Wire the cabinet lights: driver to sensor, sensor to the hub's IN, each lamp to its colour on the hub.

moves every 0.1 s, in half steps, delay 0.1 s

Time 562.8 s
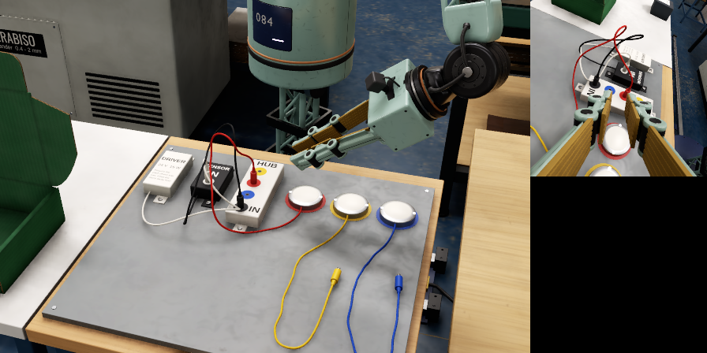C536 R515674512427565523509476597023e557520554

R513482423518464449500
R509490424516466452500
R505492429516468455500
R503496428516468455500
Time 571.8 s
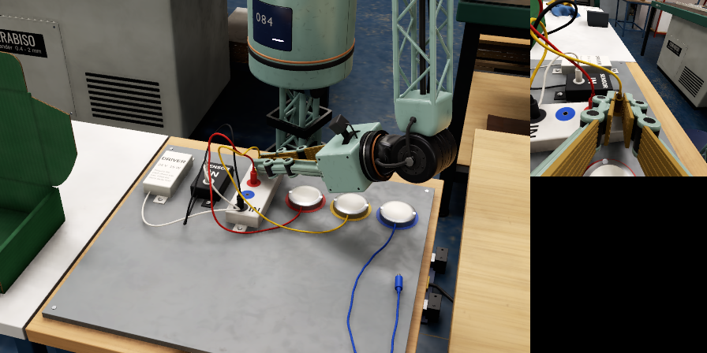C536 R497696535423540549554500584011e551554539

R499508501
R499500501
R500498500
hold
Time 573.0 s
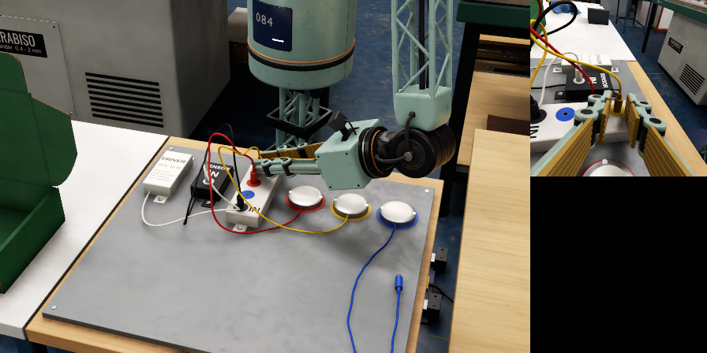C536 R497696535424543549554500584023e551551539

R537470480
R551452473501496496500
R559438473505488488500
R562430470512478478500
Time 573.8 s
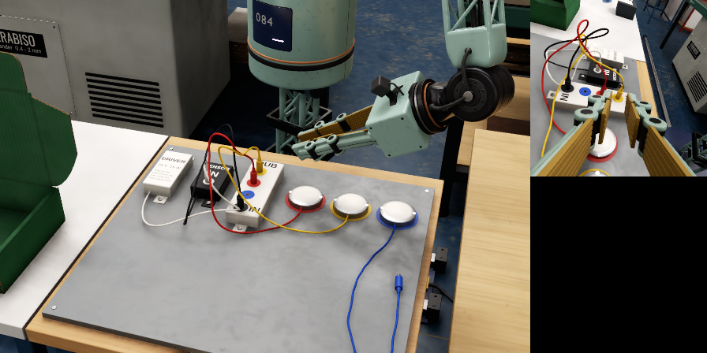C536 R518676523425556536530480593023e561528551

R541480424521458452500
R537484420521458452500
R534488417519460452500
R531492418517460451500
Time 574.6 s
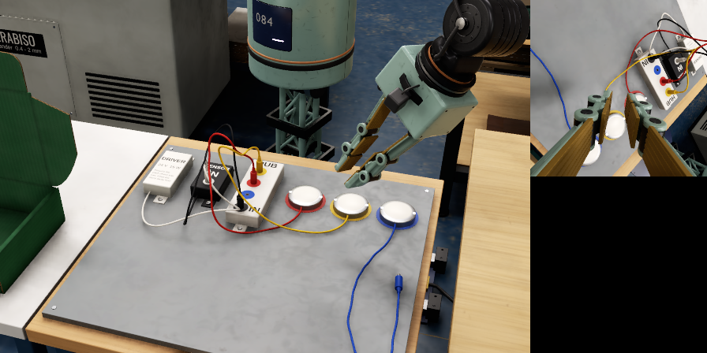C536 R534668490458588523451457576023e549515555

R525510418517462454500
R527514419516462452500
R527524425516464455500
R526528429515464457500
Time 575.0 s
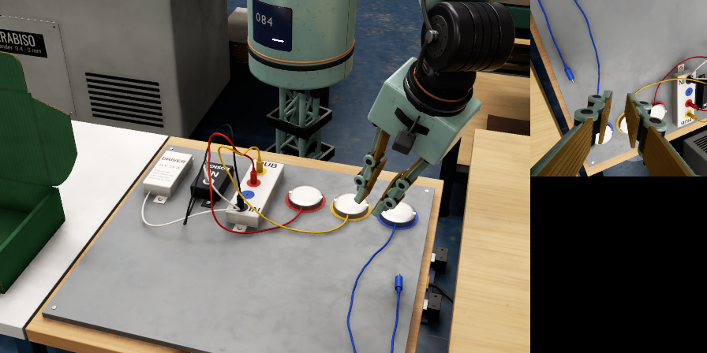C536 R541670472480594528420468551023e540526547

R525540439513470461500
R520544454511476470500
R519546461508480473500
R520558469507482477500
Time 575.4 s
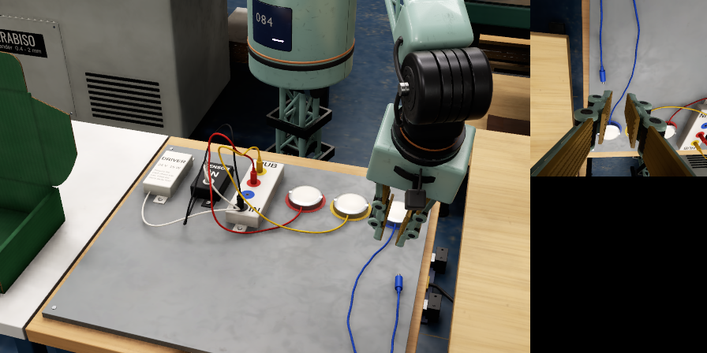C536 R546676459498593536405487527023e534551536

R516574482506486481500
R514576496505492486500
R507556504
R502530504500500497500
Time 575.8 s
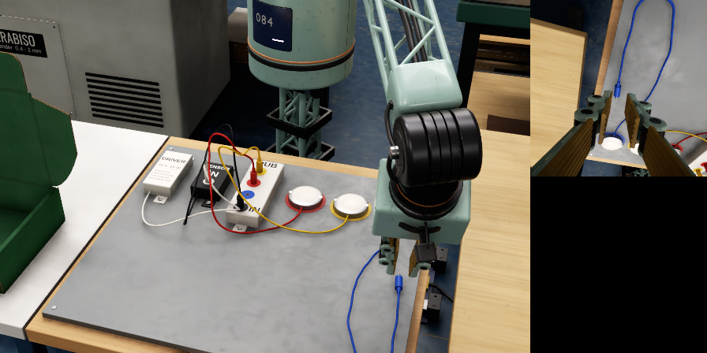C536 R551689455505591542401499515023e533575531

R500512503
hold
hold
hold
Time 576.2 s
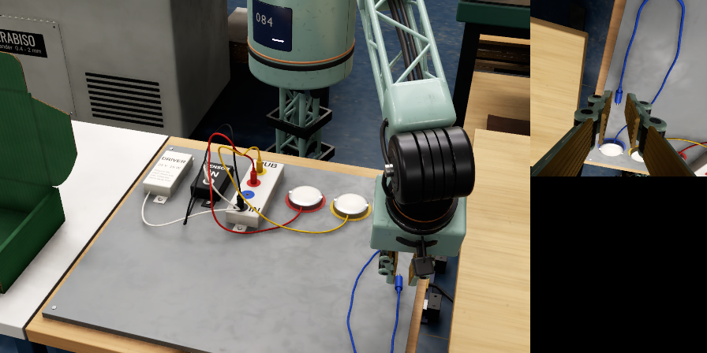C536 R551693456506590542401500515023e533577531

R500508503
R500516508
R501528514
R502536518
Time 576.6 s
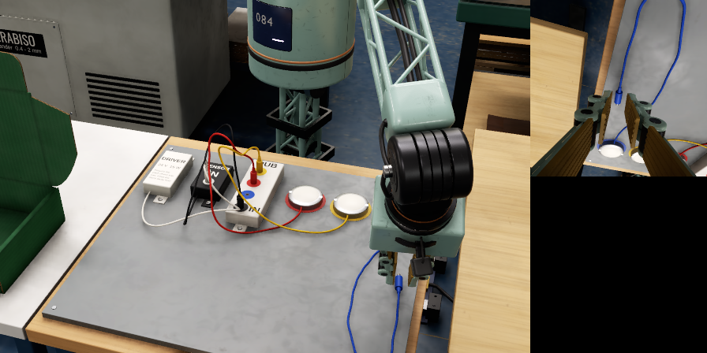C536 R551694456507591542401500515023e533577531

R502536518
R501530514497502500500
R500518508
R502510504
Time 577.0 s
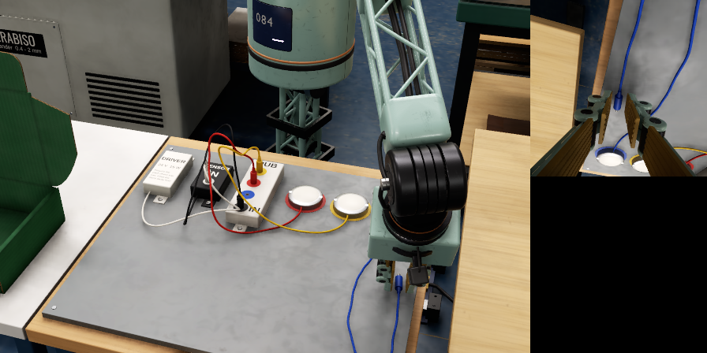C536 R551702460507591542401500516023e533575531

hold
hold
R499502501500500500490
R499502501500500500490
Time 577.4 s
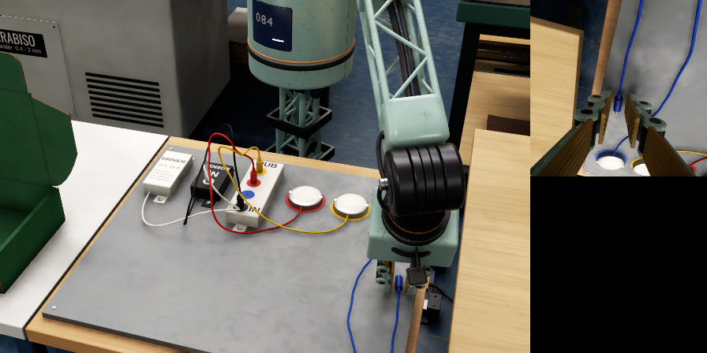C536 R551703461507591541401500516023e533574531

R500502500500500500490
R500502500500500500481
hold
hold
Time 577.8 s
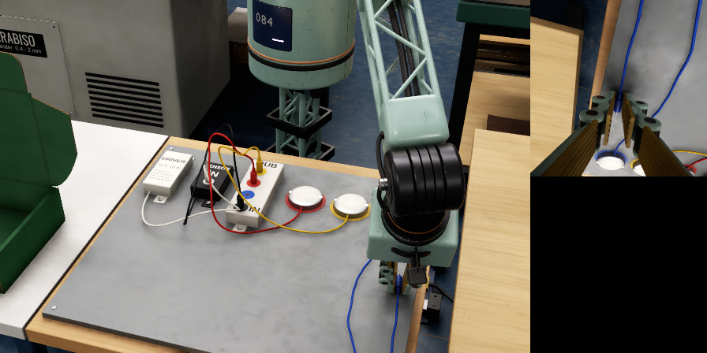C536 R551703461507591541401500516012e533574531

R500498500
R499492501
R496480504
R488458511499502504500
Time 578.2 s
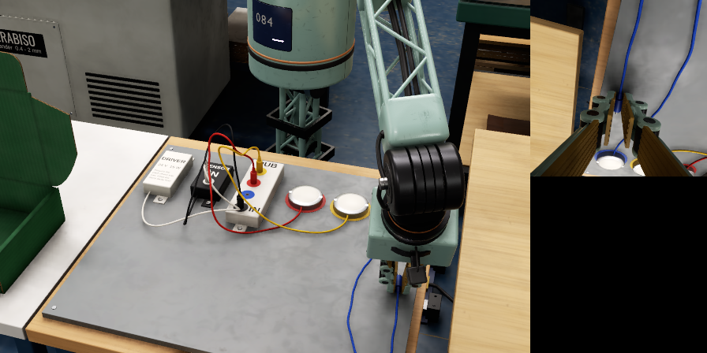C536 R551703461507591541401500516011e533573532

R480440517496506507500
R473438524491514516500
R468446530487520523500
R466448534486522528500
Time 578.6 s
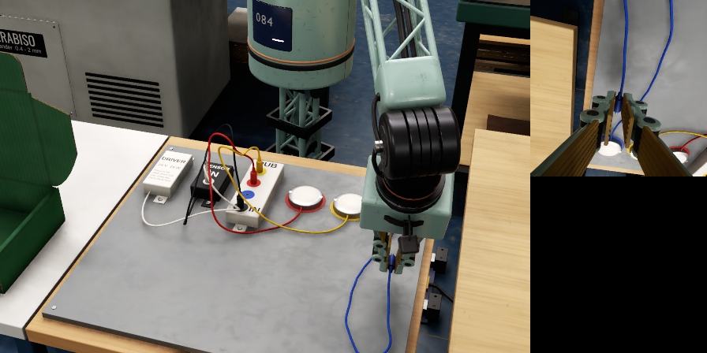C536 R547692464504593537403495522011e532555535

R461452540481526534500
R454456548478532539500
R452462554477534544500
R453470552478534545500
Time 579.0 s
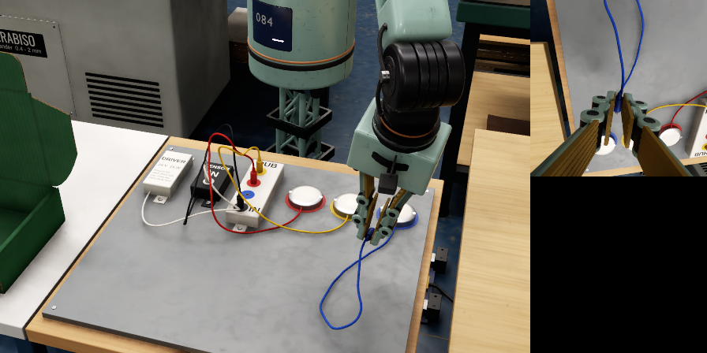C536 R538683473490597524412480544011e534528545

R455478551480534544500
R456482549481534542500
R457486550481532542500
R459492549478532542500
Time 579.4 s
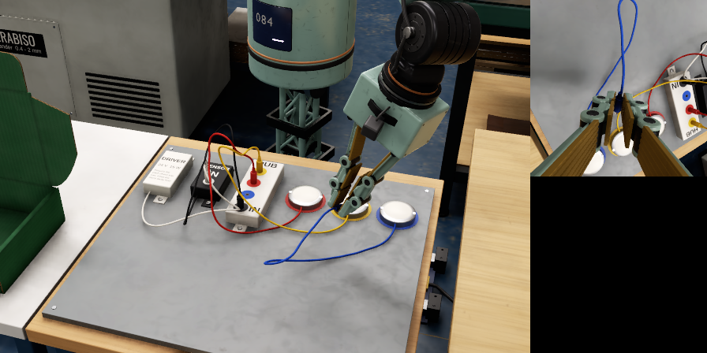C536 R528677484467593513435468569011e541513554

R459494549478532542500
R457496550480534544500
R456500552478536545500
R455502553477538547500
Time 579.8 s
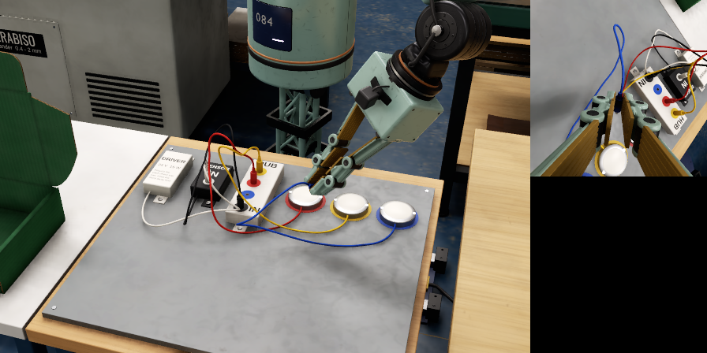C536 R519676495445583508464467587011e548511557

R453504555474540550500
R451508555474542550500
R448516552474542550500
R445526550476540548500
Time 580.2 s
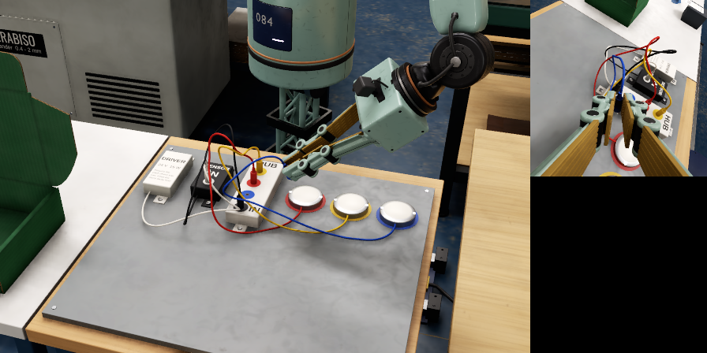C536 R510676506426567512495477597011e555521553

R441544541481532542500
R442558531486522530500
R456556519494510516500
R471544511
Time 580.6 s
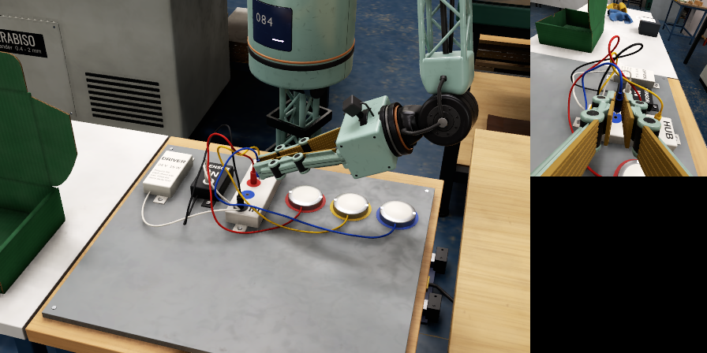C536 R496685516414544525527499596011e555541544

R488528505
R494516500
R500506500499500499500
hold
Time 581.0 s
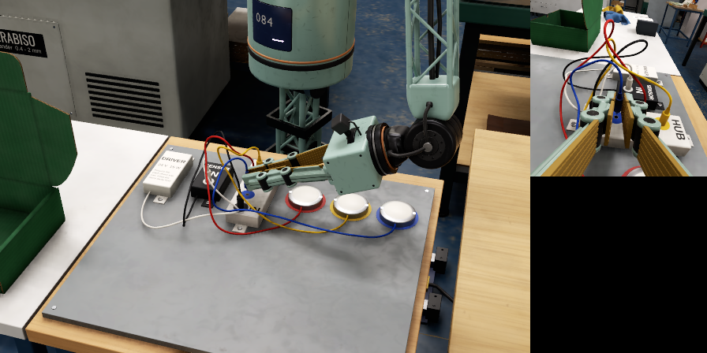C536 R492692517413542525528500596011e554548541

hold
hold
R499504501
R499508501
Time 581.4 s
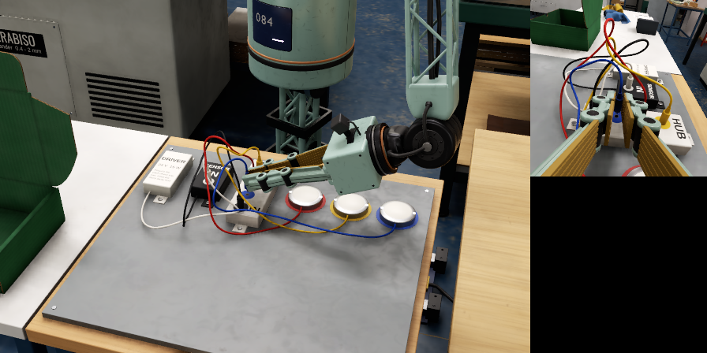C536 R492692517413542525528500596011e554548541

R499510501
R500508500
R500508500
R500508500
